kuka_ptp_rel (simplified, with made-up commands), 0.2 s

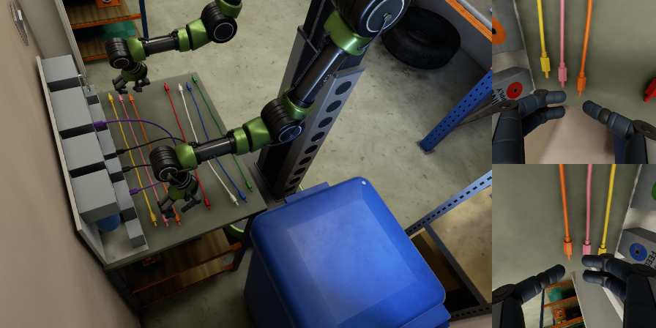R joints 4 11 74 -14 -111 -3, 509 -307 54, 23 -22 -95, 97 5 23, 22, tips 0 -20 129, 12 18 131, -12 18 130. L joints -3 11 76 -10 -111 4, 517 245 56, 27 20 -94, -96 5 -26, 21, tips 0 20 129, 12 -19 131, -12 -18 130. Torso joints 767. Base. Camera 640 678 1084, -33 -42 -84, -89 43 14

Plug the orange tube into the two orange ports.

R: PTP_REL {A1 -0.83, A2 3.27, A3 -8.47, A4 -1.32, A5 1.58, A6 -2.17}
L: PTP_REL {A1 -0.92, A2 3.72, A3 -8.86, A4 -1.51, A5 0.70, A6 -2.50}
L: GRIP(22.0)
